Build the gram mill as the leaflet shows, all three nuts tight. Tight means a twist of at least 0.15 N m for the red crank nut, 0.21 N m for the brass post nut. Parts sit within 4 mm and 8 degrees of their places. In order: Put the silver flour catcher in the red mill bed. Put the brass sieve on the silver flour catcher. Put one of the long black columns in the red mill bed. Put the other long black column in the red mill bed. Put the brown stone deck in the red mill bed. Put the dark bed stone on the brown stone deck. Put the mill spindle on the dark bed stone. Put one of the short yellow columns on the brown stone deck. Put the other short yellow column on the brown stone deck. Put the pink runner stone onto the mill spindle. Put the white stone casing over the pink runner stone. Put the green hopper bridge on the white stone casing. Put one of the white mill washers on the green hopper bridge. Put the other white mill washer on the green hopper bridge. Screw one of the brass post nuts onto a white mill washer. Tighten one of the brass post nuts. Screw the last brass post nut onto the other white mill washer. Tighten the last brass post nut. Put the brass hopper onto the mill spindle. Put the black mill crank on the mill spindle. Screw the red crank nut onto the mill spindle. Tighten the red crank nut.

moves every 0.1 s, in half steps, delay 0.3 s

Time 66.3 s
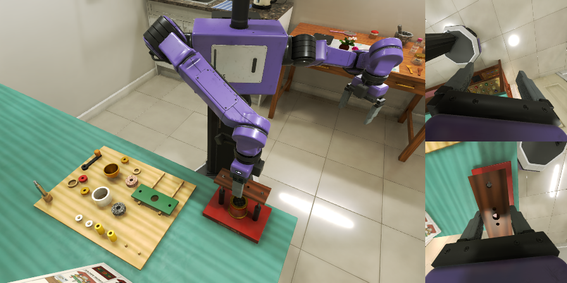C543 R518643358500600500548500588058e463557414 L621623423500600500550500413094e650606492

hold
hold
hold
R500522500
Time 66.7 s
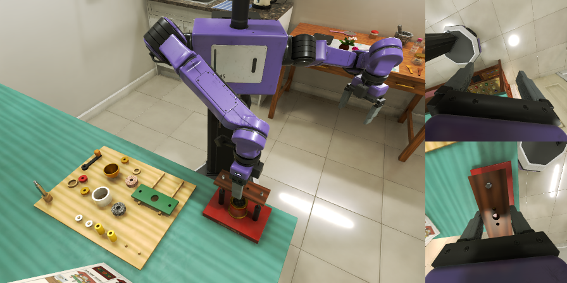C543 R518645358500600500548500588058e463557413 L621623423500600500550500413094e650606492

R500544500e502524488
R500568500e506536484
R500576500e506542482
R500568500
